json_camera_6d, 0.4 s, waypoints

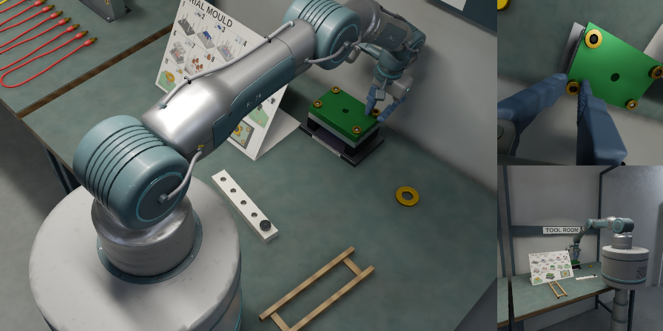R 323 -145 1439, -10 56 82, -78 -56 29, 23. Base. Camera 1156, 0 -62 -79
{"arm": {"position": [0.323, -0.145, 1.439], "rotation": [-0.624, 0.612, -0.486, -0.776, -0.561, 0.290], "gripper": 0.023}, "base": [0.000, 0.000, 0.000]}

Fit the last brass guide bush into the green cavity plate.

{"arm": {"position": [0.322, -0.151, 1.432], "rotation": [-0.629, 0.612, -0.479, -0.771, -0.567, 0.288], "gripper": 0.015}, "base": [0.000, 0.000, 0.000]}
